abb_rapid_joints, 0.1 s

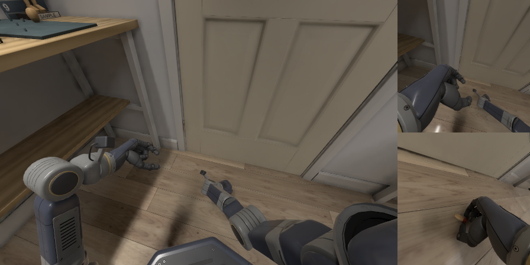R joints -8 31 -9 17 -45 -53 119, 511 -252 -4, 6 -3 -100, 31 -95 4, 11, tips 17 29 106, 18 65 108, 6 44 74, -10 40 66, -21 39 59. L joints 26 27 -29 126 42 -94 48, 429 52 505, 0 -71 -70, -100 0 0, 23, tips 15 -20 124, 15 -74 126, 6 -43 74, -10 -40 66, -22 -39 59. Torso joints 30. Base. Camera 112 -17 896, 71 -16 -69, -21 -98 0
T_ROB_R: MoveAbsJ [-8.1,31.3,-9.4,16.8,-45.1,-53.2,118.7], vmax, fine, tool0;
T_ROB_R: g_MoveTo 10.8;
T_ROB_R: Set_thumb [16.6,28.8,105.6];
T_ROB_R: Set_index [17.6,65.5,107.6];
T_ROB_R: Set_middle [6.4,43.7,74.2];
T_ROB_R: Set_ring [-9.7,39.9,65.9];
T_ROB_R: Set_little [-21.4,39.1,59.4];
T_ROB_L: MoveAbsJ [25.7,27.4,-29.1,126.4,42.5,-94.1,48.4], vmax, fine, tool0;
T_ROB_L: g_MoveTo 23.3;
T_ROB_L: Set_thumb [14.8,-20.1,124.1];
T_ROB_L: Set_index [15.2,-73.5,125.6];
T_ROB_L: Set_middle [5.9,-43.2,74.1];
T_ROB_L: Set_ring [-9.6,-40.3,66.2];
T_ROB_L: Set_little [-21.7,-38.9,59.2];
Set_torso [29.5];
Set_base [0.0,0.0,0.0];

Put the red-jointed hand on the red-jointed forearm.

T_ROB_R: MoveAbsJ [-7.9,30.7,-9.3,17.9,-45.0,-53.6,118.3], vmax, fine, tool0;
T_ROB_R: g_MoveTo 11.7;
T_ROB_R: Set_thumb [17.4,27.9,106.7];
T_ROB_R: Set_index [16.9,65.4,107.8];
T_ROB_R: Set_middle [6.4,43.9,73.7];
T_ROB_R: Set_ring [-9.7,39.9,65.8];
T_ROB_R: Set_little [-20.9,39.1,58.7];
T_ROB_L: MoveAbsJ [25.7,27.5,-29.1,126.4,42.5,-94.1,48.5], vmax, fine, tool0;
T_ROB_L: Set_thumb [14.8,-19.5,124.4];
T_ROB_L: Set_index [15.1,-73.0,125.6];
T_ROB_L: Set_middle [5.8,-43.4,74.4];
T_ROB_L: Set_ring [-9.6,-40.3,66.3];
T_ROB_L: Set_little [-21.5,-38.9,58.9];
